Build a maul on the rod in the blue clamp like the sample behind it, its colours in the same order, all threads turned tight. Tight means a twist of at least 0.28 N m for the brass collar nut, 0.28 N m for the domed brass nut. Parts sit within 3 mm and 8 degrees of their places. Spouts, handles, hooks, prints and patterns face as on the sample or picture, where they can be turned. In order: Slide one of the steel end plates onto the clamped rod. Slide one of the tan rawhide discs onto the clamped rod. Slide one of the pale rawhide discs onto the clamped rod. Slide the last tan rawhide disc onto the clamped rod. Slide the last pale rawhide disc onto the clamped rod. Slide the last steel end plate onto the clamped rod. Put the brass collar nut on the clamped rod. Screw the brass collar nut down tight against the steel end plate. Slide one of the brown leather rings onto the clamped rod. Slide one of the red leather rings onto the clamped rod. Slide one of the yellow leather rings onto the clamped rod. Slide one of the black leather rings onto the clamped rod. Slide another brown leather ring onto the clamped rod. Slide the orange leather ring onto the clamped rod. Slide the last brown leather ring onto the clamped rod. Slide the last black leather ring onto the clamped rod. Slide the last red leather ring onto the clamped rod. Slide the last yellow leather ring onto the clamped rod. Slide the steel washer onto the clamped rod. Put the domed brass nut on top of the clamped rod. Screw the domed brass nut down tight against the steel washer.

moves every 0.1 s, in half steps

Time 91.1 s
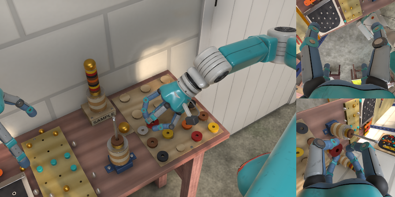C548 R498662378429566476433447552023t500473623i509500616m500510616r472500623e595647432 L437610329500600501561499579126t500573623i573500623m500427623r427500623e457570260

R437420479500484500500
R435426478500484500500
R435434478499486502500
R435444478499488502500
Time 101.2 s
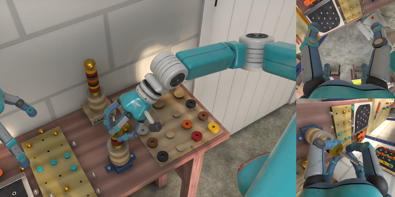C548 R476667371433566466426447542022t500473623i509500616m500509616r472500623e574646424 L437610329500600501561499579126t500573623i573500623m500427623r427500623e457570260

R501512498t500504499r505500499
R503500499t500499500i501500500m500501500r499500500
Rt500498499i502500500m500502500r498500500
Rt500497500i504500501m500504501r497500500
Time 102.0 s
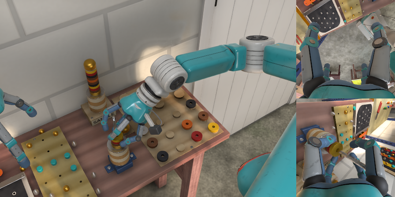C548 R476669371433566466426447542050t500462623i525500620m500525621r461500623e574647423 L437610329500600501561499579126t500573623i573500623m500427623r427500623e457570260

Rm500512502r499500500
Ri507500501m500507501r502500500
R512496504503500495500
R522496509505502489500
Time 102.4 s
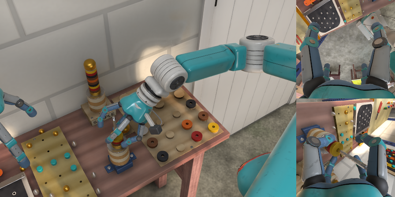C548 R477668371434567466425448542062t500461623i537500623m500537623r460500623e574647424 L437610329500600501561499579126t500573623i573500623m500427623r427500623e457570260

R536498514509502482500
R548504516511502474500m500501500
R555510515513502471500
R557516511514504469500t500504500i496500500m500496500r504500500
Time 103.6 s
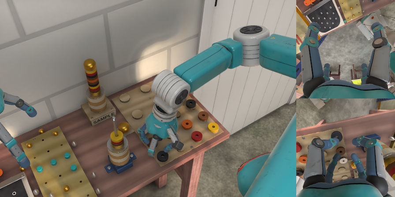C548 R505689375487599494408490538040t500473622i527500622m500526622r474500622e569640423 L437610329500600501561499579126t500573623i573500623m500427623r427500623e457570260

R521536498509502478500t500498501i502500501m500503501r497500501
R516524499507502486500
R510512498504502493500i505500502
hold
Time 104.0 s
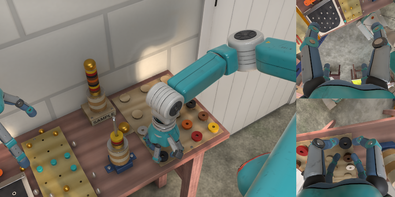C548 R509696375499600499408499539043t500471623i528500623m500528623r472500623e566642421 L437610329500600501561499579126t500573623i573500623m500427623r427500623e457570260

hold
hold
R500510500
R500522500
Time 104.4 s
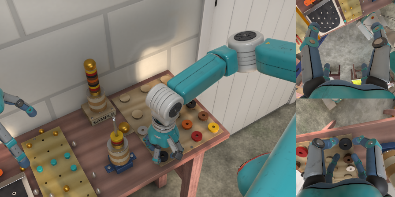C548 R509698375499600499408499539045t500471623i529500623m500529623r471500623e566642421 L437610329500600501561499579126t500573623i573500623m500427623r427500623e457570260

R503526499e499506497
R503522499t500505500i496500500m500496500r504500500e499504497
R500512500t500513500i488500500m500488500r512500500
R501504498m500488500
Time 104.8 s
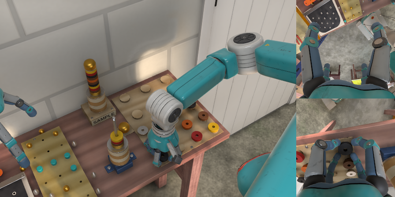C548 R508702375499600499408499539031t500479624i523500623m500523623r477500623e566644420 L437610329500600501561499579126t500573623i573500623m500427623r427500623e457570260

Rt500503499i497500499m500497499r503500499
Rt500505497i491500496m500491496r508500496
Rt500511494i484500492m500483491r515500492
Rt500509496i487500494m500486494r512500495
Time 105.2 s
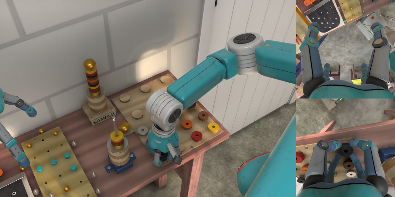C548 R509702375499600499408499539026t500481623i520500622m500521622r480500622e566644420 L437610329500600501561499579126t500573623i573500623m500427623r427500623e457570260

R501494498
R498478499
R496458498
R489432499
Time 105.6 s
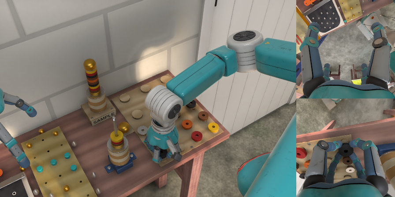C548 R508696375499600499408499539026t500481623i520500622m500521622r480500622e566642421 L437610329500600501561499579126t500573623i573500623m500427623r427500623e457570260

R479412496
R471402496
R466398496
R462398494
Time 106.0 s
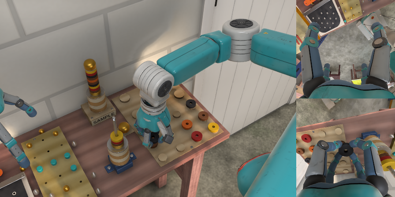C548 R501676374499600499408499539026t500481623i520500622m500521622r480500622e559632420 L437610329500600501561499579126t500573623i573500623m500427623r427500623e457570260

R458400494e462434483
R452404493e458418476
R447408493e461420471
R438418493
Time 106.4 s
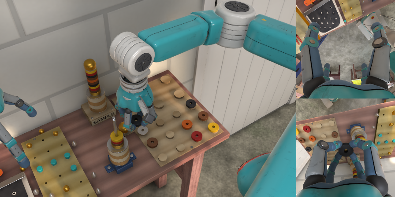C548 R492658373499600500408499539026t500481623i520500622m500521622r480500622e551616415 L437610329500600501561499579126t500573623i573500623m500427623r427500623e457570260

R434434493
R443462493
R456488493
R477500497
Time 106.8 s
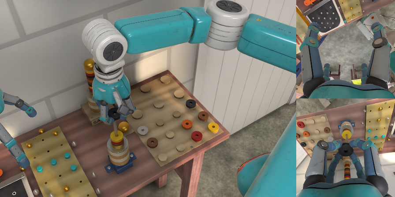C548 R479650372500600500408500539026t500481623i520500622m500521622r480500622e543609405 L437610329500600501561499579126t500573623i573500623m500427623r427500623e457570260

hold
hold
hold
R503502499
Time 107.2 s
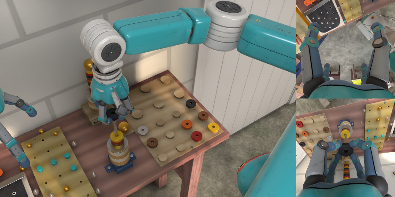C548 R478650372499600500408499539026t500481623i520500622m500521622r480500622e543609404 L437610329500600501561499579126t500573623i573500623m500427623r427500623e457570260

R503508499
R503512499
R501512498
R501506498
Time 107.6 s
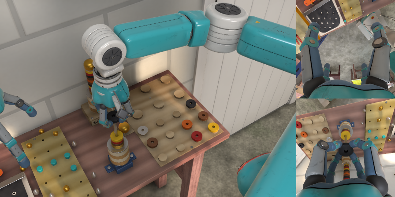C548 R478653372499600500408499539026t500481623i520500622m500521622r480500622e543611405 L437610329500600501561499579126t500573623i573500623m500427623r427500623e457570260

hold
hold
R503510499
R503524499
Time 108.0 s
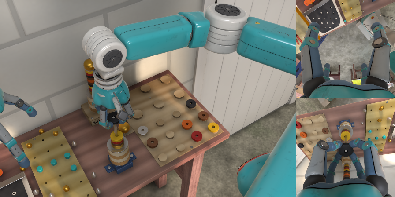C548 R478655372499600500408499539026t500481623i520500622m500521622r480500622e543612405 L437610329500600501561499579126t500573623i573500623m500427623r427500623e457570260

R503540499
R501550498
R501552498
R501548498
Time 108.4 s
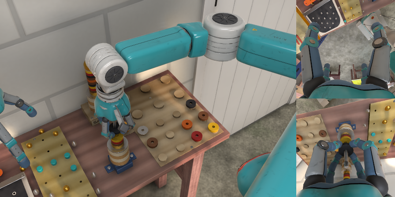C548 R478665372499600500408499539026t500481623i520500622m500521622r480500622e543618405 L437610329500600501561499579126t500573623i573500623m500427623r427500623e457570260

R503536499
R503524499t500506497i491499496m500490496r508499497
R501512498t500502499i497500499m500497499r503500499
R501504498t500499500i501500500m500501500r499500500
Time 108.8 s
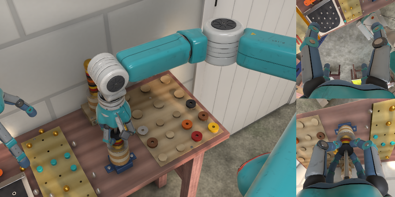C548 R478671372499600500408499539028t500480623i521500623m500522623r479500622e544621405 L437610329500600501561499579126t500573623i573500623m500427623r427500623e457570260

Rt500498500i502500500m500502500r498500500
Rt500497500i503500500m500503500r497500500
Rt500496500i504500500m500504500r496500500
Rt500493500i506500500m500506500r493500500
R503498499
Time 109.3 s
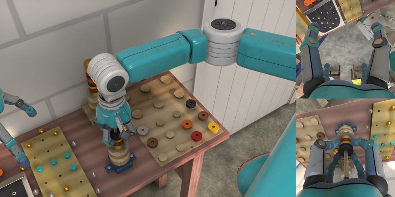C548 R478671372499600500408499539037t500475623i525500623m500526623r475500622e544622405 L437610329500600501561499579126t500573623i573500623m500427623r427500623e457570260

hold
R503494499i502500501r498500501
R506478501
R513464505
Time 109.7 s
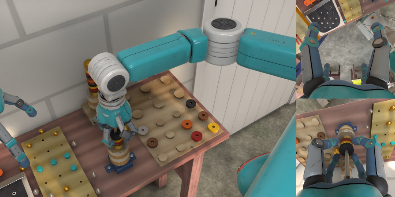C548 R479670372499600500408499539044t500471623i529500623m500529623r471500623e544621406 L437610329500600501561499579126t500573623i573500623m500427623r427500623e457570260

R534466517e523482534
R553484529
R558522536
R554560534
